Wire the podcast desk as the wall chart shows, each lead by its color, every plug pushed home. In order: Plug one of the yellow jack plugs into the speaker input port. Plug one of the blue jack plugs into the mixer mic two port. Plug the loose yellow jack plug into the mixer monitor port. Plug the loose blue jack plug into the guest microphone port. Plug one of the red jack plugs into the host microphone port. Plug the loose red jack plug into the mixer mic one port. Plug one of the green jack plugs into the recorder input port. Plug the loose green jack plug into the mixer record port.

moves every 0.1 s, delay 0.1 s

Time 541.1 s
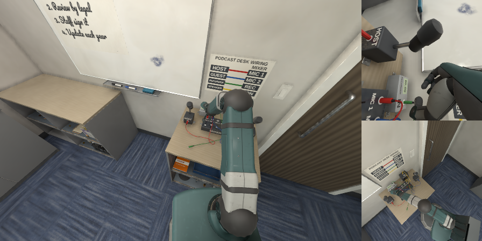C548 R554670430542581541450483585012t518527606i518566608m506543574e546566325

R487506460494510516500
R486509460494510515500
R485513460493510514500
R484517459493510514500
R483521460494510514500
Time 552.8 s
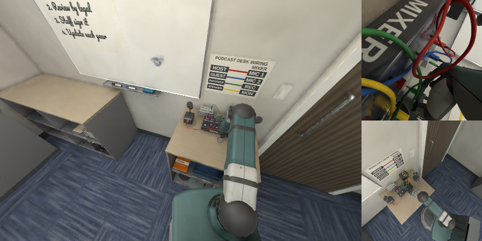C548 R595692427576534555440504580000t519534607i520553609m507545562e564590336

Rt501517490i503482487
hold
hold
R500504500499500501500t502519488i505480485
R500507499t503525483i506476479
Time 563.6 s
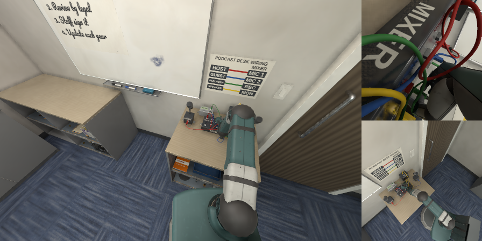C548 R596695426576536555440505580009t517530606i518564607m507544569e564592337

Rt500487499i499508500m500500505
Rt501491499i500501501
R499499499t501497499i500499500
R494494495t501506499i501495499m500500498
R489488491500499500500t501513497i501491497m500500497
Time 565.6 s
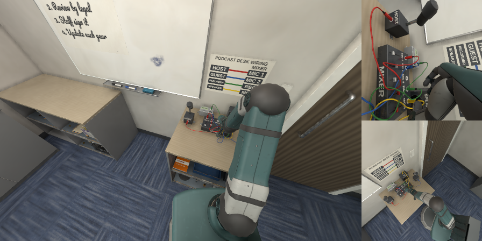C548 R581672392546585525473487595026t516519606i516575607m507544575e557553311

R494498477497511514500
R494498477497512514500
R494499477498512513500
R494499477498512513500
R494499477497512513500
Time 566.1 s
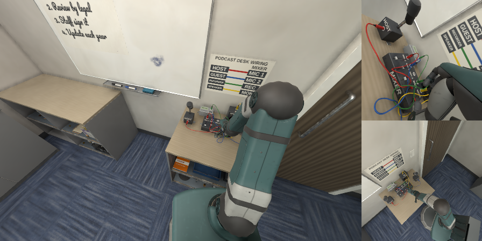C548 R576672379526596513498487599026t516519606i516575607m507544575e556547303

R495499476497513512500
R495498476498513512500
R495498477498513511500
R495499479497512511500
R496500484498509508500
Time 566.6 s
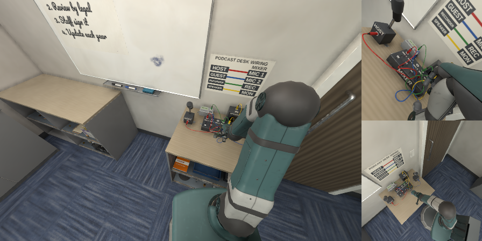C548 R573671366506600505524494597026t516519606i516575607m507544575e554543296

R497500489499506505500
R499500494499504503500
hold
hold
hold
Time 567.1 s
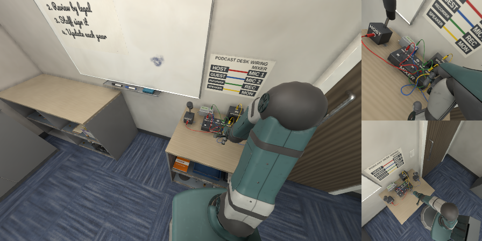C548 R571671362499600503533497595026t516519606i516575607m507544575e554541292

R501500505500497497500t501506500i501495500
R502500511501493495500t500506500i500498500m500500499
R504501518502490492500t501511497i502490497m500500497
R506501522502488489500t500507500i500496501m499500500
R506501524502486487500i500496501
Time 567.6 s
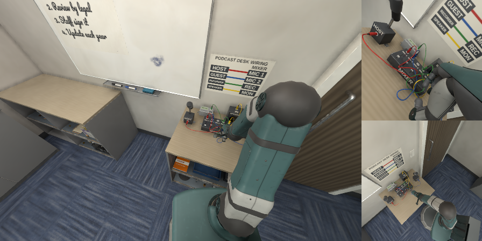C548 R573671368508600505521493597015t517527605i517569606m507544573e554542295

R506501525503486487500t500498501i500498502
R506501525503487487500t500499500
R507501525503487486500i500499500
R507502525502487486500t501508497i502490496m501500498
R506502525502487486500t501501501i500499500m501500500
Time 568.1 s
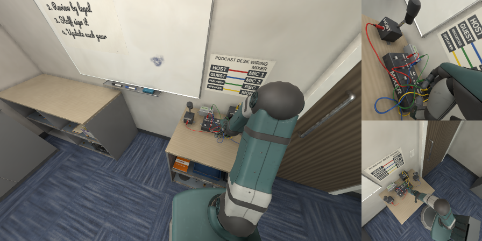C548 R578672381530594514493487599012t517528606i518566608m506544574e556547303

R506502525503488486500t501505499i501494498m500500499
R506502525503488485500t500497502i499504502m500500501
R507502525503488485500
R507502525503489485500
R507502524502489485500
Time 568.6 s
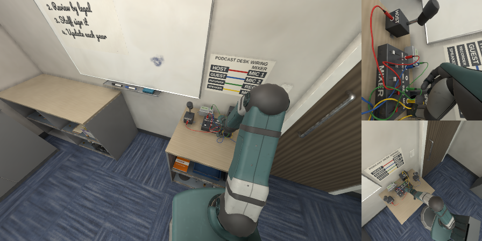C548 R582672396550582527468489594009t518530606i518564608m506544574e557553311

R507502524502489484500
R507502525503490484500
R507503525503490484500
R507506525503491484500
R506510524504491484500
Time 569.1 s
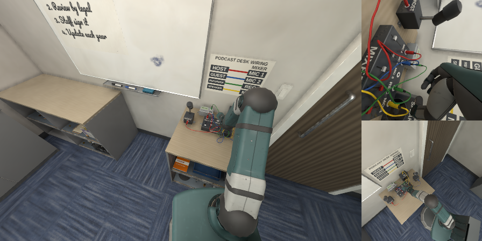C548 R587673410565563541448498585010t518529607i518565608m506544574e558561319

R506520522505492484500
R505530520506494485500
R505534518507496488500
R506533515506497491500
R508526512504499495500
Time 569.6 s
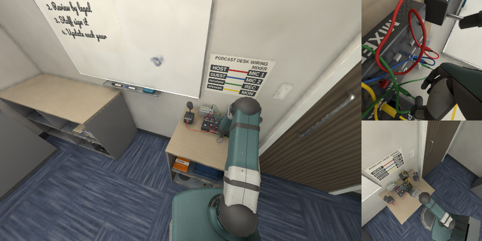C548 R590686421574540554439504579010t518529607i518565608m506544574e561579331

R510519511502501498500
R511514509
R510511507500501500500
R506506504
R502501502500500500500
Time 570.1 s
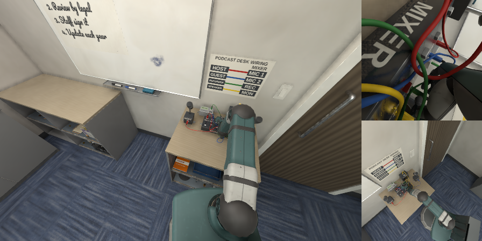C548 R596694427576536554440505580010t518529607i518565608m506544574e564592336

hold
hold
Rt500505500i500495500
hold
Ri501495500
Rt500498500i501495500
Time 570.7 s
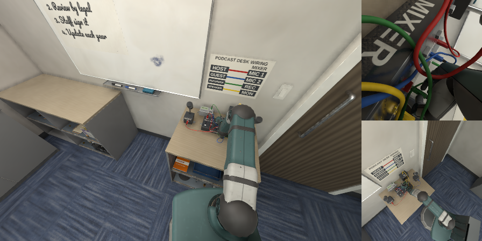C548 R596694427576536554440505580005t518533607i518561608m506544574e564592337

R500501500i501495500
Ri500495500
R500500500i500495500
Ri500497500
Rt501511495i502491494m500500499
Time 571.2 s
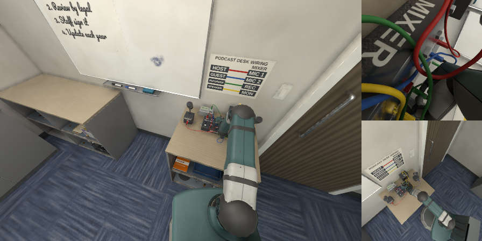C548 R596694427576536555440505580004t517530607i519555609m506544574e564592337

Rt502521489i504483487m500500497
Rt504527483i506478481
Rm500500497
Rt503524485i505477482m500500497
Rm500500497
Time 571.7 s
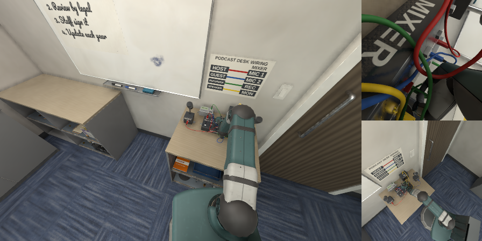C548 R596694427576536555440505580000t518535605i519554607m507544571e564592337

R500501500t503524484m500500497
R500505500i506476480m500500497
R501510499
R501513499m500500497
R501516499
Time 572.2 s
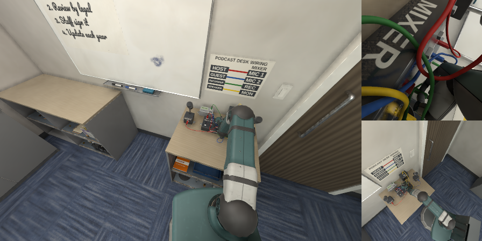C548 R596695428576535555440504580000t516536605i519554608m507544566e564593338

R501515499
Rt506524484m500501498
R501513499498500500500
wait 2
R501509499
R501505500
R501501500
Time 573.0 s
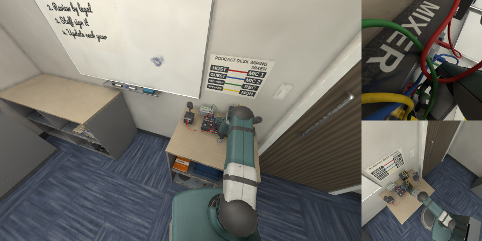C548 R596696428576536555440503580000t514536605i519554608m507545563e564594338

R501498500
R501498500
hold
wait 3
R501499500
hold
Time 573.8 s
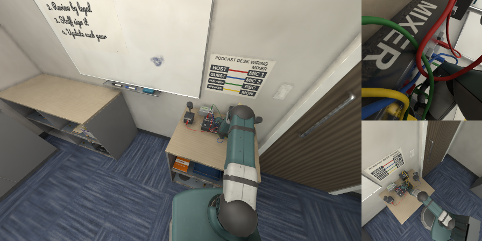C548 R596695427576536554440504580000t516536605i519554608m507545563e564593337

hold
Rt505521486i505479483
Rt503509496i502494493m500499504
Rt500492501i498514499m500500506
Rt499484502i497521500m500498508
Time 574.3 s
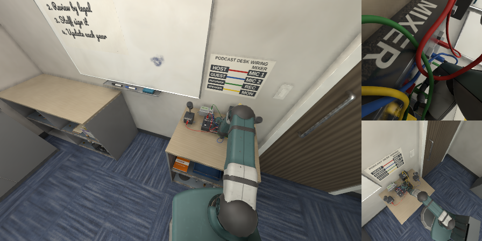C548 R596695427576536554440505580000t517536605i519555608m507544565e564593337

R500499500t499482502i497522500m500499508
Rt500486501i498512500m499500505
Rt501495499i500503499
Ri500499500m500501501
R497498497t500500499m500500501
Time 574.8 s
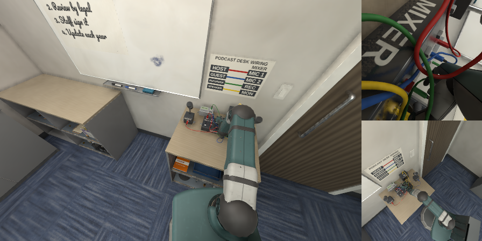C548 R596695427576536554440505580027t516518607i516576607m506544574e564592337

R491492493500499500500
R486483489499499501500
R485475486498499503500
R488468484496501506500
R492462482494503510500
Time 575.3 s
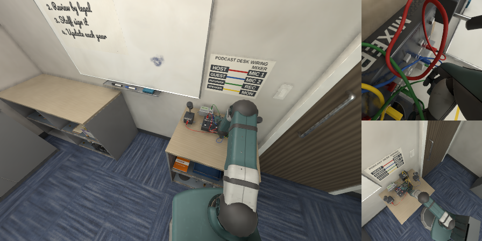C548 R590687422574540555439505579026t516518606i516575607m506544574e562584334

R495463480494505513500
R495471477494507515500t499499500
R495482476495508516500
R495490476497509516500t499497500
R495495475497509516500
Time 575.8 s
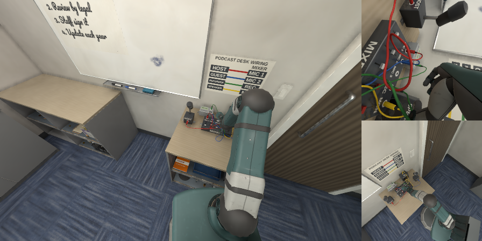C548 R586673410565563542448497585024t517520606i516575607m506544574e559563321

R495497476497509515500
R494498477498510515500t500500501
R494498477498510515500t500501500
R494498476498510515500
R494498476498511514500
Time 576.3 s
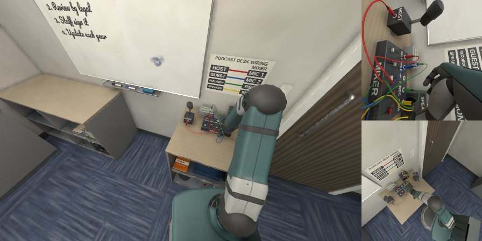C548 R582672396551581529466488593026t516518607i516575607m506544574e557555313

R495498477497511514500
R494498477497511514500
R494498476498511514500
R494498476498512513500
R494499477497512513500
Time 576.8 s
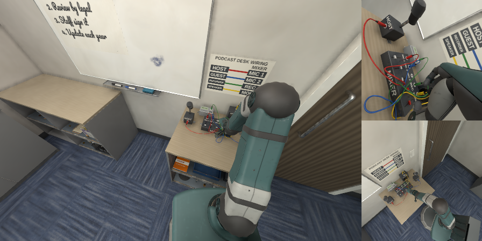C548 R578671383533593516490486599026t516519606i516575607m506544574e556549306

R494499477497512513500
R494499477498513513500
R495499477498513512500
R495499477497513512500
R495498478497513511500
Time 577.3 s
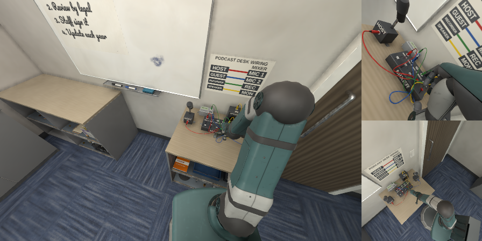C548 R574671370512599507516491598026t516519606i516575607m506544574e555544298

R495499480498511510500
R496500485498508507500
R498500492499505504500
hold
hold
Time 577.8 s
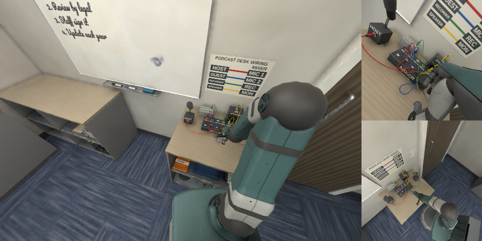C548 R571671362499600503532497595026t516519606i516575607m506544574e554541293

hold
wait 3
R499501500
hold
R500500500
hold
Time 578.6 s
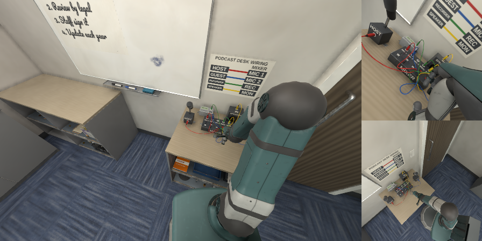C548 R571671362499600503532497595026t516519606i516575607m506544574e554541293

hold
hold
hold
hold
hold
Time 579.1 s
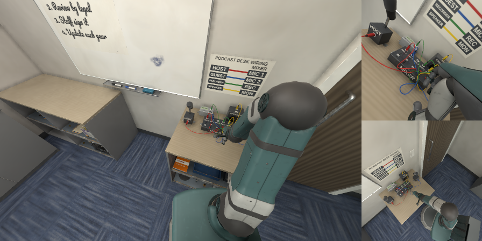C548 R571671362499600503532497595026t516519606i516575607m506544574e554541293

hold
hold
hold
hold
hold
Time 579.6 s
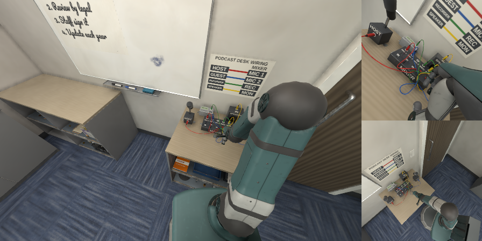C548 R571671362499600503532497595026t516519606i516575607m506544574e554541293

done
